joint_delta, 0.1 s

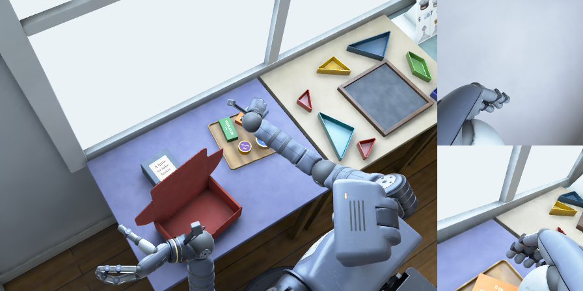R joints 37 10 -18 67 -25 -81 96, 691 -322 100, 38 -4 -93, 21 -97 13, 64, tips 15 8 124, 21 86 126, 4 87 125, -12 87 122, -28 89 109. L joints 23 18 -1 140 118 82 -72, 438 430 546, 86 48 17, 51 -83 -22, 96, tips 15 12 123, 21 -106 124, 4 -106 125, -13 -107 122, -28 -104 102. Torso joints 737. Base. Camera 63 472 1603, 34 -35 -87, -68 -74 3

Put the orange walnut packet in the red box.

R499499499490498509505501t500500500m500500500r500500500 B500500500
